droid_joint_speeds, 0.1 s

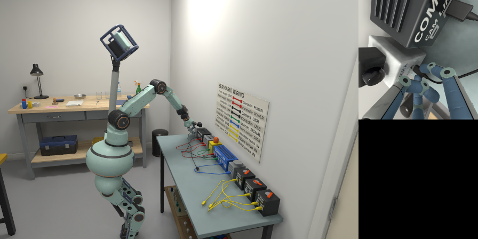R joints -26 44 86 -43 16 -113, 617 281 46, 51 10 -86, -86 7 -50, 23, tips 0 28 101, 14 4 144, -14 7 145. Torso joints 266. Base. Camera -18 -1521 795, 25 91 -32, 97 -26 3

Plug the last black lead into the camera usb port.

[-0.01, -0.04, 0.10, -0.15, -0.04, 0.16, 0.95, 0.000, 0.000, 0.000, 0.000, 0.000, 0.000, 0.000, 0.000, 0.000, 0.000, 0.000, 0.000, 0.00]
